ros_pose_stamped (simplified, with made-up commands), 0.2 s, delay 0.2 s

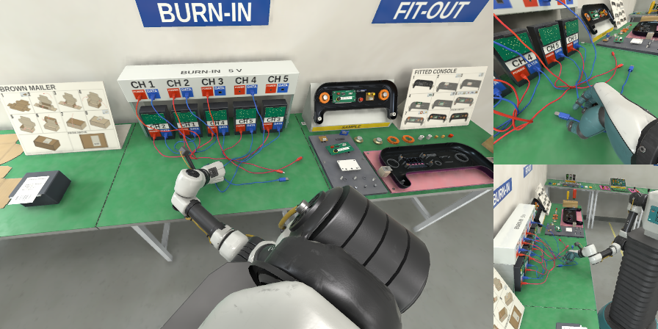R 505 -366 38, 59 -25 -77, -39 -92 0, 13, tips 15 27 124, 15 66 126, 6 43 74, -10 40 66, -22 39 60. Base. Head -49 49. Camera 54 -62 688, 42 -50 -76, -75 -66 2
pose: {position: {x: 0.5045, y: -0.3658, z: 0.0379}, orientation: {x: 0.922, y: -0.185, z: 0.333, w: 0.066}}
gripper: {position: 0.0127}
thumb: {thumb_x: 0.0147, thumb_y: 0.0271, thumb_z: 0.1243}
index: {index_x: 0.0151, index_y: 0.0664, index_z: 0.1256}
middle: {middle_x: 0.0065, middle_y: 0.0433, middle_z: 0.0741}
ring: {ring_x: -0.0099, ring_y: 0.0400, ring_z: 0.0658}
little: {little_x: -0.0216, little_y: 0.0387, little_z: 0.0598}
base: {forward: 0.0000, left: 0.0000, turn_left: 0.000}
head: {pan: -0.851, tilt: 0.848}

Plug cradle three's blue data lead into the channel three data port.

pose: {position: {x: 0.5127, y: -0.3692, z: 0.0285}, orientation: {x: 0.922, y: -0.186, z: 0.333, w: 0.066}}
gripper: {position: 0.0126}
thumb: {thumb_x: 0.0149, thumb_y: 0.0271, thumb_z: 0.1243}
index: {index_x: 0.0150, index_y: 0.0667, index_z: 0.1254}
middle: {middle_x: 0.0064, middle_y: 0.0434, middle_z: 0.0736}
ring: {ring_x: -0.0101, ring_y: 0.0403, ring_z: 0.0653}
little: {little_x: -0.0213, little_y: 0.0387, little_z: 0.0599}
